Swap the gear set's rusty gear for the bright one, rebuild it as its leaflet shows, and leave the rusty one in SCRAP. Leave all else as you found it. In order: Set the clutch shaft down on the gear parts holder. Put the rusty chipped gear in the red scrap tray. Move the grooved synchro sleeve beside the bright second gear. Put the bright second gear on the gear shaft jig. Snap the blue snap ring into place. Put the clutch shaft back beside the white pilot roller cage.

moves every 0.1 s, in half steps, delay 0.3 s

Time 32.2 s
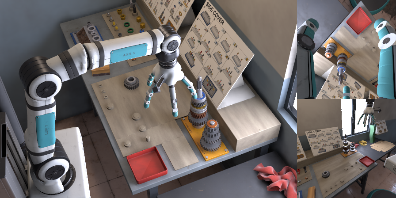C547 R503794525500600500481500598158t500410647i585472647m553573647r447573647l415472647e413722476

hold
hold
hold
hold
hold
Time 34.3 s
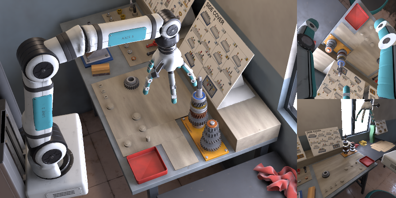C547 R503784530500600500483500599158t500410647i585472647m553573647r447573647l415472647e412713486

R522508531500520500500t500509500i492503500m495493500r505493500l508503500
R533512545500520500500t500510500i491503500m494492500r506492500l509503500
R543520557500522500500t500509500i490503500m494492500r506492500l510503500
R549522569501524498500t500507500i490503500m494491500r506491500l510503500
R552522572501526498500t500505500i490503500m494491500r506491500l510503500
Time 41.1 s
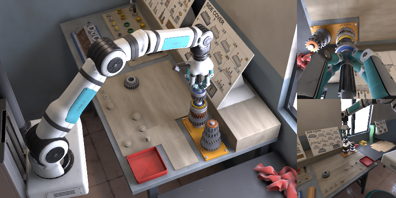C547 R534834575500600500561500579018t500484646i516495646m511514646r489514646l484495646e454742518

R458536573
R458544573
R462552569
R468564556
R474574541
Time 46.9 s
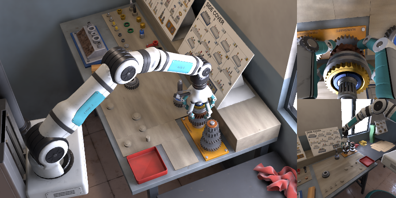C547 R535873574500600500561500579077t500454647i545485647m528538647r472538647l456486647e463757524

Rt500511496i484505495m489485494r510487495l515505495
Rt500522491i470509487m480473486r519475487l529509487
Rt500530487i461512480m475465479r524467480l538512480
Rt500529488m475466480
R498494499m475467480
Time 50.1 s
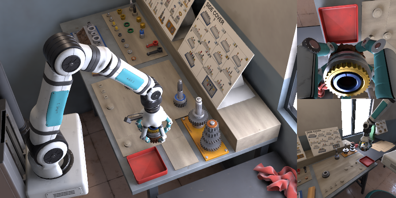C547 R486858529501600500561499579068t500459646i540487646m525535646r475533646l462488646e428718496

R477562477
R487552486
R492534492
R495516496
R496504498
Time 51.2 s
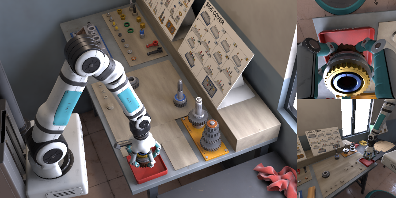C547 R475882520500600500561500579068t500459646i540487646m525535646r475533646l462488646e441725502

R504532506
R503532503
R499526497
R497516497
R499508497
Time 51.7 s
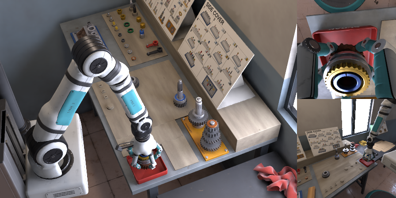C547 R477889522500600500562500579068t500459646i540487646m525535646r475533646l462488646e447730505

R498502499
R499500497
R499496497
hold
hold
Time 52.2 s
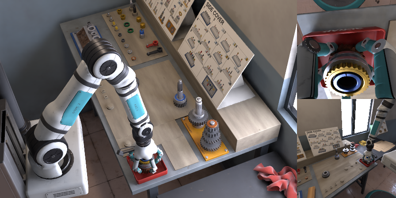C547 R477896522500600500561500579068t500459646i540487646m525535646r475533646l462488646e452735508

R499490497
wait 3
R498498499t500518494i475507491m484478491r515480491l523508491
Rt500503499i495501499m497496499r503496499l504501499
Rt500499500i501500500m500501500r500501500l500500501
Rl499500500
Rt500500499m500501500r500501500
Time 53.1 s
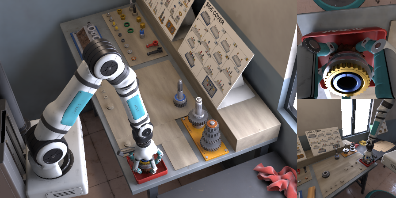C547 R477896522500600500561500579068t500459646i541487646m525535646r475533646l462488646e453735508

Rt500500499i501500500l500500499
Rt500497500i503499500m502503500r498503500l497499500
Ri504499500l497499500
Ri502499500
Rm501500500l497499500
R497496497t500499500r500501500
R497490497503500497500
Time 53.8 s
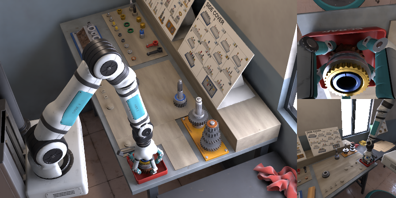C547 R477896522500600500561500579077t500454646i545486646m528539647r472537647l458486647e452735508

R497484497506500496500
R499482497506500496500
R499486497504500495500
hold
R498496499
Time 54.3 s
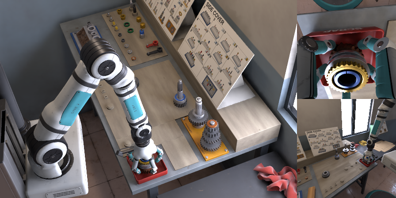C547 R477894522502600503561497579080t500453646i546486646m529539647r472538647l455485647e451734507

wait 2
Rt500502500i497500500m498498500r502498500l503501500
Rt500504500i495501500m497496500r503496500l505501500
Rm497496500
Rt500504500i496502500m497496500r503496500l505502500
Rt500504501i496502500m497496500r503496500l504502500
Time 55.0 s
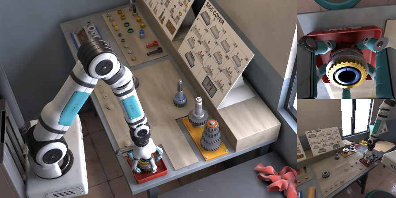C547 R477893522504600504561495579077t500453646i544486646m528538647r472538647l456486647e450732506

Rt500504501i496502500m499500500r501500500l504502500
Rt500504500i495501500r500501500l505501500
Rt500506500i495501500l505501500
Rt500503499i498500499m497496499r502497499l503501499
Rt500508497i490503496m491487496r508488496l510504496
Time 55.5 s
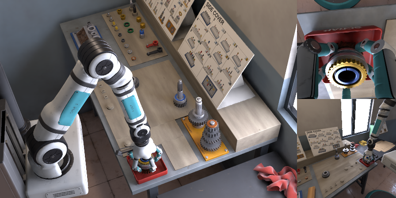C547 R477893522504600504561495579068t500460647i538488647m525535647r475535647l462488647e450732506

Rt500513495i481506492m486480492r513481492l518506492
R499496497502500501500t500516494i478508491m486480491r514481492l522507491
R499494497m488483492r512484493l522507490
R499488497i477508490l523507490
R498482499
R500480500l521507491
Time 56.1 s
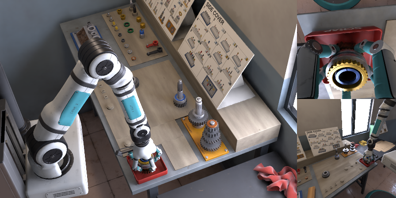C547 R476893521503600504561495579058t500464646i536488646m523531646r478531645l464489646e450732506

R499484497
R499488497
R499486497i479507491
hold
hold
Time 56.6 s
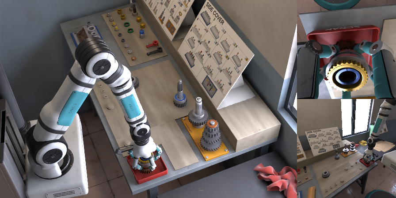C547 R477890522503600504561495579058t500464646i535489646m523531646r478531645l466489646e448730505

R496484498
R497472501
R498458510
R495448522
R494450550
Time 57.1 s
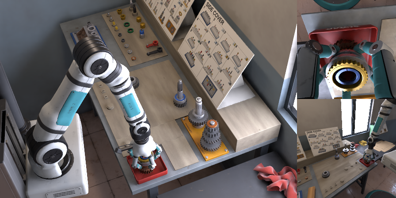C547 R476888522503600504561495579058t500464646i535489646m523531646r478531646l466489646e446729504

R490458574
R488466589
R488474590
R489480591
R489484593
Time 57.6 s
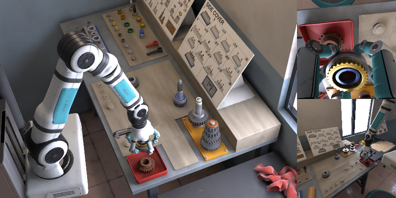C547 R475877535504600504561495579058t500464646i535489646m523531646r478531646l466489646e436724505

R487484592
R487484592
R489484593
R488484595
R487486592
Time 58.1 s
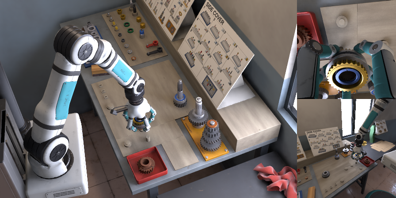C547 R472874561504600504561495579058t500464646i535489646m523531646r478531646l466489646e432726515

R487486592
R489484593
R489484593
R487484592
R487484592t500513495i479506491m488482492l521506491
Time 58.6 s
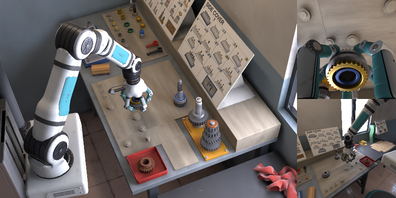C547 R469871588503600504561495579058t500464646i535489646m523531646r478531646l466489646e430732526

R487484592
R487484592
R489486593
R487488592
R487492588
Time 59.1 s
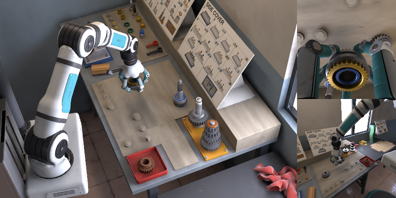C547 R466869614503600504561495579058t500464646i535488646m523530646r478530645l466489646e429741538

R490494580
R491500566
R492506549
R495508528
R497504512
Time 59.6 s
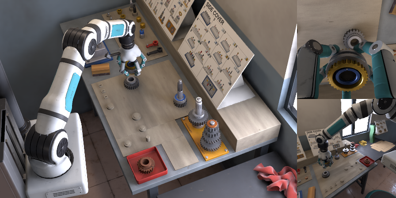C547 R463869638503600504561495579058t500464646i535488646m523530646r478530645l466489646e428756551

R497500501
hold
hold
hold
hold
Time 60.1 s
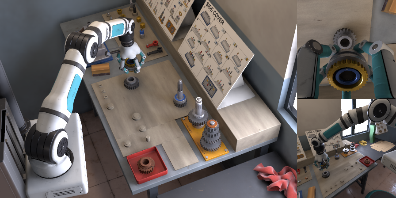C547 R462872644503600504561495579058t500464646i535488646m523530646r478530645l466489646e428764555

hold
R497500497
R494510493
R491526492
R491538492
R491546492i479507491m487483492r511485494l521505491
R492544492
R496536494
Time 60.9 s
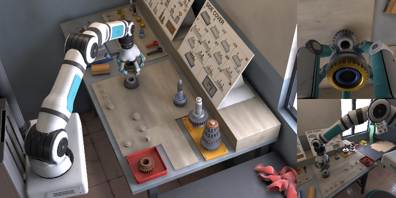C547 R461875644503600504561494579058t500464646i535488646m523530646r478530645l466489646e428765556

R498530495
R499518497
R499510497
R498502499
R499504497
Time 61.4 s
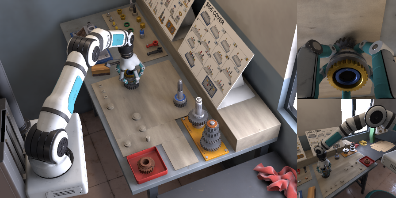C547 R460888643503600504561495579058t500464646i535489646m523530646r478530646l466488646e428771558

R499504497
R499502497
hold
hold
R499494497
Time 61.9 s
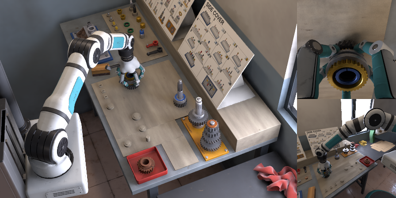C547 R460892643503600504561495579058t500464646i535489646m523530646r478530646l466488646e428774559

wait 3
R499492497
hold
hold
Ri478506490m489483492r512486494l521507491
R499498497t500509497i484505494m492487495r509490496l515505494
Rt500503499i495501499m497496499r503497499l505501499
Rt500499500i501500500m500501500r499500500l500499500
Rr499500500l500499500
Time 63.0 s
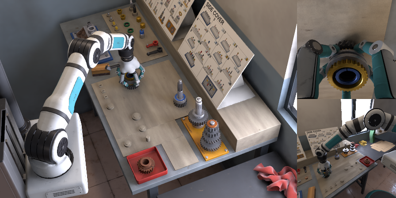C547 R460892643503600504561495579058t500464646i535488646m523530646r478530646l466488646e428774559

Ri501500500r499500500l499500500
Rt500499500m500500499r500501500
Rt500497500i503499500m501502500r498503500l497499500
Rt500492500i508498501m504506500r496507500l492498500
Rt500489500i513497501m506510500r493510500l490497500
Rt500492500i510497500m506509499r494509499l492498500
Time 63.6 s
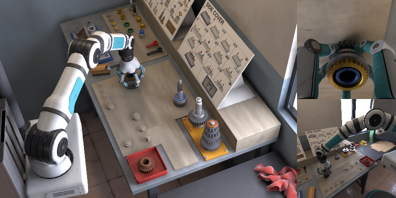C547 R460892643503600504561495579063t500461646i536488646m524532646r476532646l464487646e429774559

Ri505499500m502504500r498503500
Ri501500500m499500500
Ri499500500
R498506499497500501500m499498500r501499500
R500514500494500504500
R500514500494500504500
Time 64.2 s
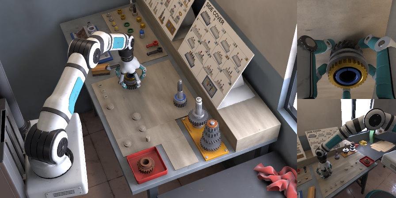C547 R460892643503600504561494579085t500451646i548485646m530542646r470541646l454485646e428774559

R501510498496500505500
hold
hold
hold
Rt500503500i497501500m498497500r502497500l503501500
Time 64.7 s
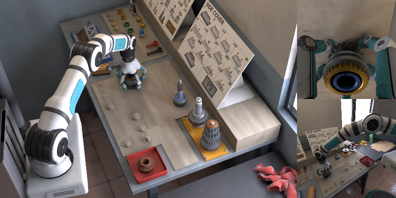C547 R460896643500600500561500579083t500451646i547485646m529540646r471541646l453485646e429780560

Rt500504500i495502500m497496500r503496500l504502500
Rt500504500l504502500
Rt500504500i495501500m497496500r503496500l504502500
Rt500504500i500499500m497496500r503496500l504501500
Rt500504500i501500500l504501500
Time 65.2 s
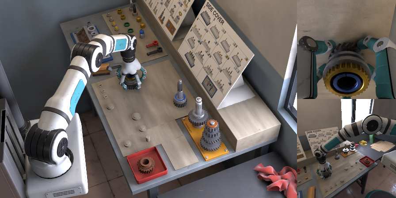C547 R460896643500600500561500579077t500453646i545486646m527537646r473538646l456486646e430780560

Rt500500501i499500500m500499500r499500500l501500500
Rt500511497i483506495m490487495r509487495l515505495
Rt500522492i469510488m481475488r518475488l529510488
Rt500529487i461513481m476468480r523468481l537512481
R499492497i462512482m477468481r522469482
R499484497t500527488l536512482
R498466499
R498444499
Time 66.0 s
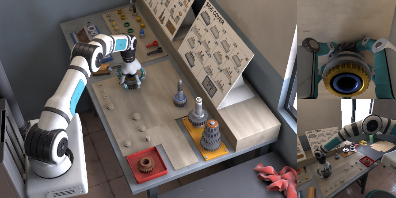C547 R460896643500600500561500579067t500458646i542487646m524534646r476534646l461487646e430780560

R501416498
R505394493
R514388487
R521394476
R533408464
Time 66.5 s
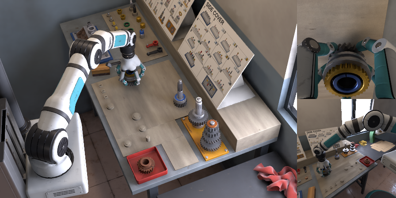C547 R460887643500600500561500579067t500459646i541487646m524534646r476534646l461487646e429773559

R545416456
R555430447
R559442443
R563456438
R564464436
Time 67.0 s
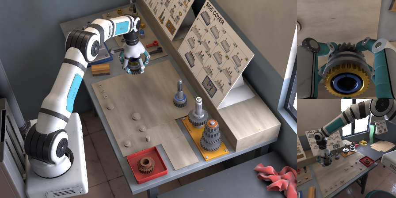C547 R468863636500600500561500579067t500459646i541487646m524534646r476534646l461487646e431756550

R568470433m478468481l535513482
R568472433
R568474433
R568474433
R568474433
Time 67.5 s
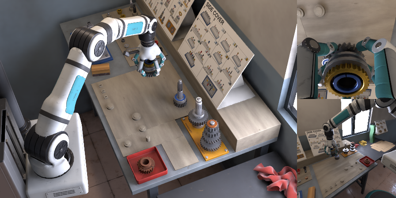C547 R486854619500600500561500579067t500459646i541487646m524534646r476534646l461487646e437747540

R568474433
R568474433
R568476433
R568476433
R569478434
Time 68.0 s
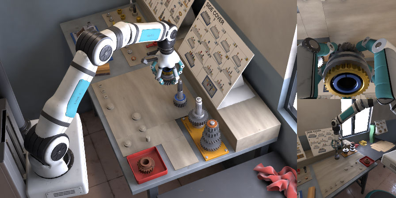C547 R505850601500600500561500579067t500459646i541487646m524534646r476534646l461487646e444744531

R567480435
R561484439
R552490448
R542496457
R526500470
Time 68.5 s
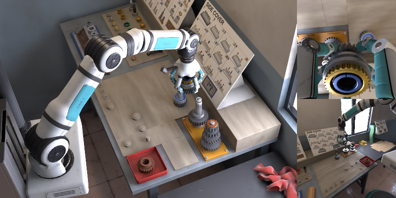C547 R525847584499600500561500579067t500459646i541487646m524534646r476534646l461487646e452744523

R512502483
R502500494
hold
hold
hold
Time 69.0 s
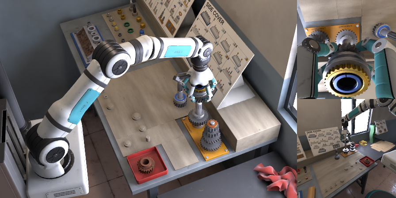C547 R535849574499600500561500579067t500459646i541487646m524534646r476534646l461487646e457746520

Ri463512483r521468482l535514482
R499494497
R499502497
R497508497
R497510497
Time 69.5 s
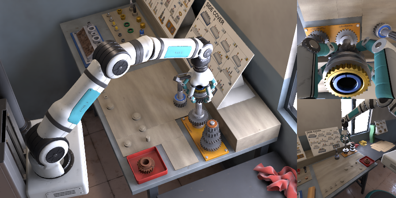C547 R535849574500600500561500579067t500459646i541487646m524534646r476534646l461488646e458747520

R497512497
R497516497
R499520497
R499524497
R497526497
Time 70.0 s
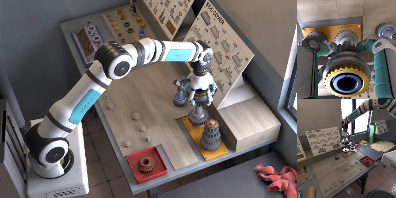C547 R535855574500600500561500579067t500459646i541487646m524534646r476534646l461488646e459749521

R497526497
R499520497
R499514497
R497510497
R497510497
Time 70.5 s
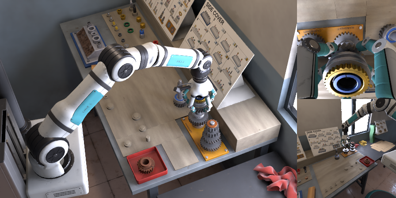C547 R535865574500600500561500579067t500459646i541487646m524534646r476534646l461488646e461753522

R498508499
R498506499
R499504497
R497502497
R497500497
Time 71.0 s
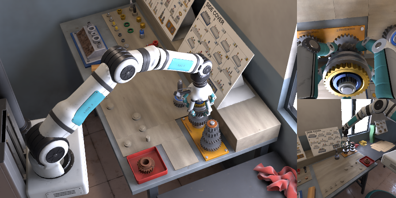C547 R535871574500600500561500579067t500459646i541487646m524534646r476534646l461488646e463756523

R499498497
R499494497
hold
hold
R498500499t500514496i480506494m488482493r511483494l519508494
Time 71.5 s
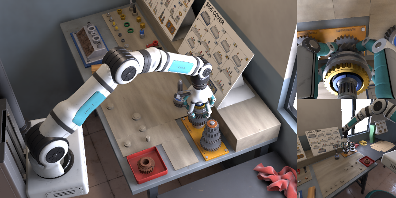C547 R535874574500600500561500579067t500459646i541487646m524534646r476534646l461488646e463758524

Rt500501500i499500500m500499500r500499500l501500500
Rt500499500i501500500m500501500r500501500l499500500
R497502497
Rt500500499m500501500r500500499
Ri500500499r499500500l500501500
Rt500497500i502499500m502502500r498502500l497499500
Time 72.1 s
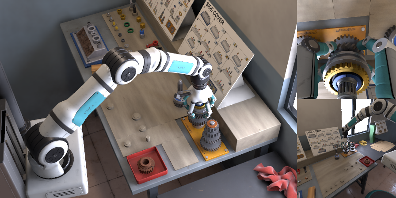C547 R536874574500600500561500579071t500456646i544486646m526536646r475535646l459487646e464758524

Ri503499500r498502500
hold
Ri501500500m501501500r499501500l498499500
R498490499t500499500
R498480499
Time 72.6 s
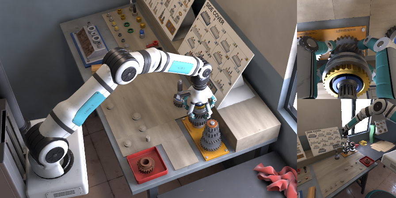C547 R535874574500600500561500579077t500454646i546485646m527538646r473538646l456486646e464758524

R499464497
R497448497r499501500
R497440497
R496444498
R498454499
R498470499t500499501r499500501
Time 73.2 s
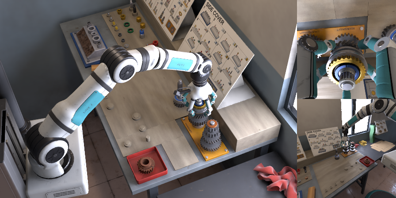C547 R535867574500600500561500579078t500453646i546485646m528538646r473538646l455486646e462754523

R499482497
hold
hold
hold
R497496497t500504500i497500501m498497501r502497500l503501501
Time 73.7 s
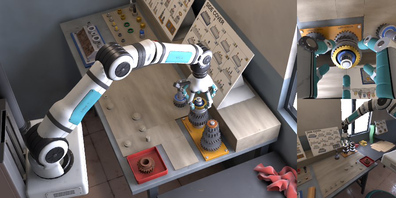C547 R535857574500600500561500579080t500452647i546485646m528538646r471539647l455486646e460750521

R497492497t500508500i494501501m496495501r505494500l506502501
R499490497t500510500i491503500m494492500r506492500l509503500
R498490499t500511500i489504500m494491500r507491500l511503500
R498490499t500511500i489504500m493490500r507491500l511503500
R499490497t500511500i489504500m493490500r507491500l511504500
R499490497t500511500i489503500m493490500r507490500l511504500
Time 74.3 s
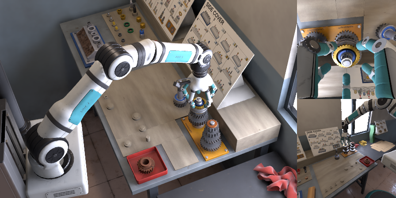C547 R535856574500600500561500579067t500459647i541486647m524534647r475534647l460487647e459750521

R499490497t500506500i489504500m496494500r507491500l511504500
R497490497t500506499i494502499m496494499r504495499l506502499
R497490497i494502499r503496499l505501499
R498490499t500506498i493502497m495493497r504494497l507502497
R498492499t500501500i499500500m499499500r501499500l501500500
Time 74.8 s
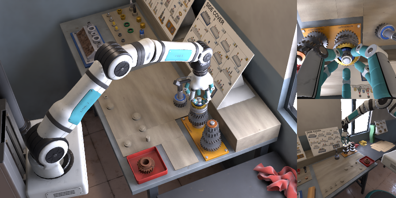C547 R535854574500600500561500579034t500475647i525492647m515521647r485521647l476492647e459749521

Rt500502500i497501499m498497499r502497499l503501499
Rt500506498i491503496m494492496r505492496l509503496
Rt500501500i500500501m500499500r500499500l501500500
Rt500498501i503499502m502503502r498503502l497499502
R499500497m504506503l494498503
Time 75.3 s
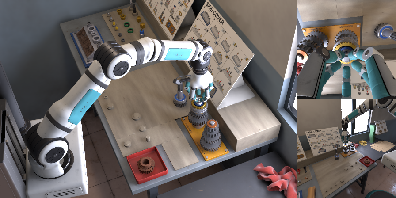C547 R535853574500600500561500579023t500480646i519494646m511515646r489516646l482494646e458748520

R499508497
R499516497
R499520497
R499520497
R497516497
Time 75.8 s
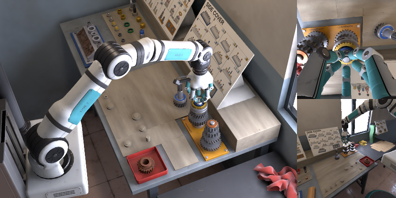C547 R535854574500600500561500579024t500480646i519494646m512516647r488516647l481494646e459749521

R497512497
R499510497
R497516497
R497520497
R497522497r499502501
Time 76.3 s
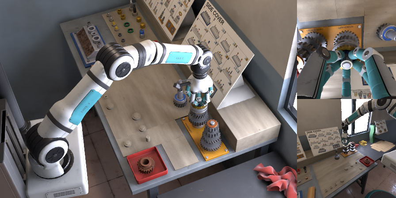C547 R535859574500600500561500579024t500480647i519494647m512517647r488516647l481494647e460751521

R497522497
hold
Ri501501501
Rr499503501
Rt500498500i503501502m502503501r498505502l498500500
